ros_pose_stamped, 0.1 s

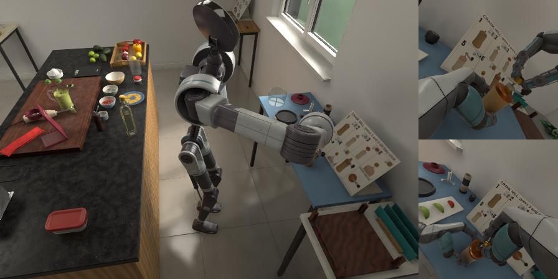R 654 -9 1029, -1 0 -100, 80 60 -1, 10, tips 21 39 153, 34 69 155, 9 69 154. L 647 2 912, 41 -88 -26, -91 -42 1, 45, tips 22 -24 153, 33 -88 154, 9 -89 154. Base. Camera 217 -1126 2036, -12 71 -69, 99 17 0
right_pose: {position: {x: 0.6539, y: -0.0090, z: 1.0291}, orientation: {x: -0.447, y: -0.894, z: 0.003, w: 0.002}}
right_gripper: {position: 0.0099}
right_thumb: {thumb_x: 0.0215, thumb_y: 0.0390, thumb_z: 0.1531}
right_index: {index_x: 0.0337, index_y: 0.0693, index_z: 0.1546}
right_middle: {middle_x: 0.0095, middle_y: 0.0693, middle_z: 0.1543}
left_pose: {position: {x: 0.6468, y: 0.0019, z: 0.9121}, orientation: {x: 0.670, y: -0.425, z: 0.512, w: 0.329}}
left_gripper: {position: 0.0445}
left_thumb: {thumb_x: 0.0216, thumb_y: -0.0235, thumb_z: 0.1532}
left_index: {index_x: 0.0333, index_y: -0.0880, index_z: 0.1545}
left_middle: {middle_x: 0.0088, middle_y: -0.0889, middle_z: 0.1543}
base: {forward: 0.0000, left: 0.0000, turn_left: 0.000}

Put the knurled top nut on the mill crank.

right_pose: {position: {x: 0.6509, y: -0.0035, z: 1.0251}, orientation: {x: -0.447, y: -0.895, z: 0.003, w: 0.001}}
right_gripper: {position: 0.0000}
right_thumb: {thumb_x: 0.0229, thumb_y: 0.0532, thumb_z: 0.1492}
right_index: {index_x: 0.0321, index_y: 0.0622, index_z: 0.1522}
right_middle: {middle_x: 0.0088, middle_y: 0.0624, middle_z: 0.1513}
left_pose: {position: {x: 0.6466, y: 0.0020, z: 0.9121}, orientation: {x: 0.670, y: -0.425, z: 0.512, w: 0.330}}
left_gripper: {position: 0.0300}
left_thumb: {thumb_x: 0.0249, thumb_y: -0.0587, thumb_z: 0.1441}
left_index: {index_x: 0.0315, index_y: -0.0702, index_z: 0.1496}
left_middle: {middle_x: 0.0081, middle_y: -0.0710, middle_z: 0.1484}
base: {forward: 0.0000, left: 0.0001, turn_left: 0.000}
